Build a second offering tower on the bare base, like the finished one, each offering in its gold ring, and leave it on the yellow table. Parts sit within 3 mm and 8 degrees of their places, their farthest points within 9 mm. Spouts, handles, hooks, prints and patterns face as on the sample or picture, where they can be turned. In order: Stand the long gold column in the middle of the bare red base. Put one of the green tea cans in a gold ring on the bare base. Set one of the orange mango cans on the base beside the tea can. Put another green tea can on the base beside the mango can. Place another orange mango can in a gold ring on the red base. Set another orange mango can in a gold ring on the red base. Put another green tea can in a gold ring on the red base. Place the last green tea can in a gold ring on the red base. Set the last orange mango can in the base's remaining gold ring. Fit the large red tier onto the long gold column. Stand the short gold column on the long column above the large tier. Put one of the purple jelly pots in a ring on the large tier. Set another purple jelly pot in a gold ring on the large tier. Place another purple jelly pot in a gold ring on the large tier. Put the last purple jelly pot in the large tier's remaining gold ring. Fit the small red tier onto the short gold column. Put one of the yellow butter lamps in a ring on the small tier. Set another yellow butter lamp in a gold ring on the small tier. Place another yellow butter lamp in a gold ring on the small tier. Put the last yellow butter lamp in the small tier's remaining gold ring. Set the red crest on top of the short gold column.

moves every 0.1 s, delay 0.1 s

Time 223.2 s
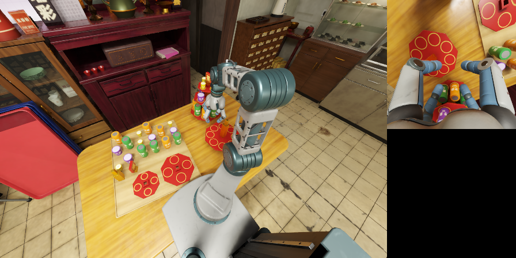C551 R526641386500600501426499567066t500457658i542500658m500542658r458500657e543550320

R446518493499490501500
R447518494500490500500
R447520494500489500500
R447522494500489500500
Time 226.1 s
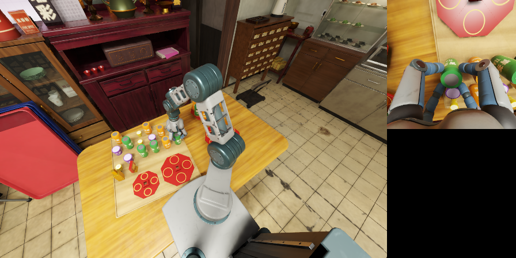C551 R473677379500600500409500540050t500465657i534500658m500535657r465500657e508560343

Rt500500501i499500500m500499500r500500501
Rt500504498i493500497m500494497r506500498
Rt500508497i487500495m500488495r512500496
Rt500510496i483500494m500483494r516500494
Ri484500494m500484494
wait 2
R501495500
R502490502
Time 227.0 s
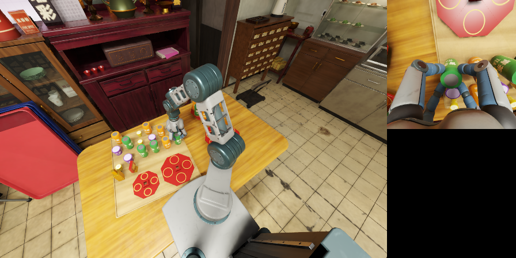C551 R473677379500600500409500540046t500467657i532500657m500533657r467500657e508560343

R506482506
R512474512
R522469521
R531469527500499499500
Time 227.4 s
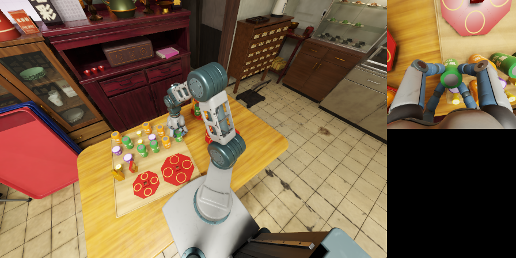C551 R476670381500600500409500540046t500467657i532500657m500533657r467500657e513557341

R538472531
R541476531
R544479530
R547481528
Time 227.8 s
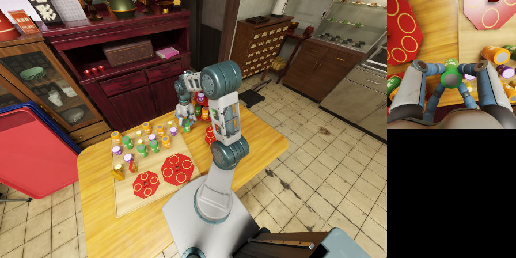C551 R490658394500600500408500540046t500467657i532500657m500533657r467500657e522556341

R549483524
R551485521
R553486517
R554486513e526502499
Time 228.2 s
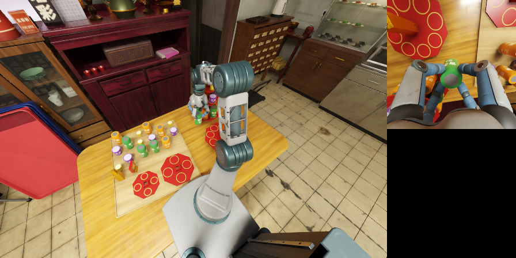C551 R511651404500600500408500540046t500467657i532500657m500533657r467500657e531556342

R555486508
R555487504
R555488501
R556490497
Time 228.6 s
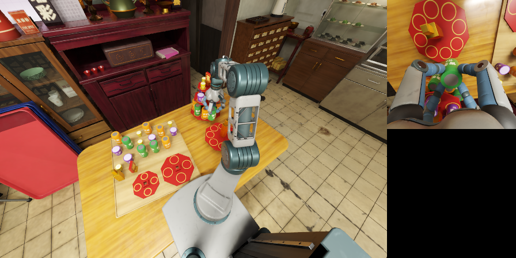C551 R534645409500600500408500540046t500467657i532500657m500533657r467500657e542556341

R557493493
R555497490
R549505488
R541514488
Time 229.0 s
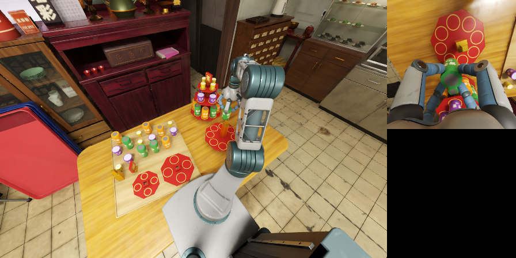C551 R557643406500600500408500540046t500467657i532500657m500533657r467500657e552556338

R527527492
R513536496
R503541498
R500539499
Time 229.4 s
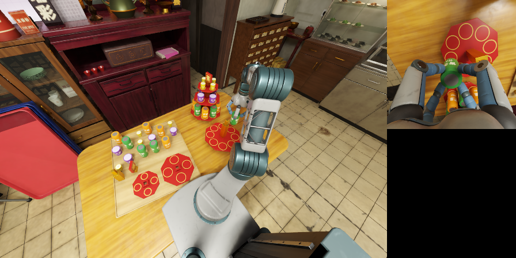C551 R570655403500600500408500540046t500467657i532500657m500533657r467500657e558559340

R500529500
R500518500
R499508500
hold
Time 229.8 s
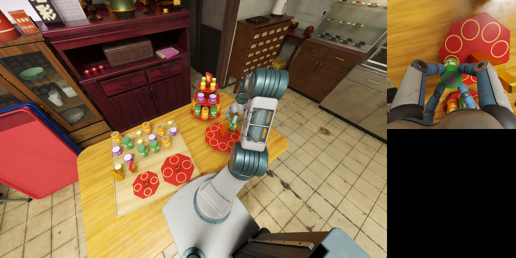C551 R570666403500600500408500540046t500467657i532500657m500533657r467500657e559561344

hold
hold
R500503500500499500500
R500506500
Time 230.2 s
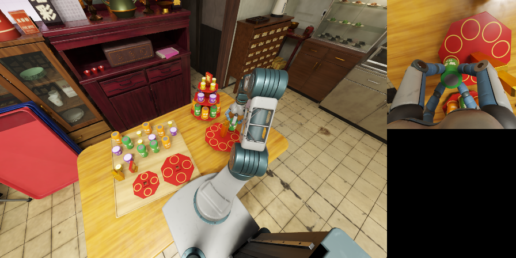C551 R570667403500600500408500540046t500467657i532500657m500533657r467500657e558561344

R500508500
R500506500
R500504500
R500503500t500507498i488500496m500489496r511500496
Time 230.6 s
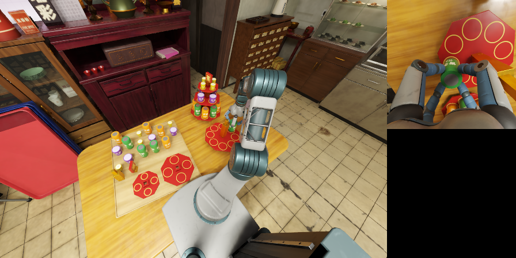C551 R570670403500600500408500539046t500467657i532500657m500533657r467500657e559562345

Rt500502499i496500499m500496499r504500499
R500500500t500499500i501500500m500501500r499500500
Rt500497500i503500500m500503500r497500500
Rt500497500i504500500m500504500r496500500
hold
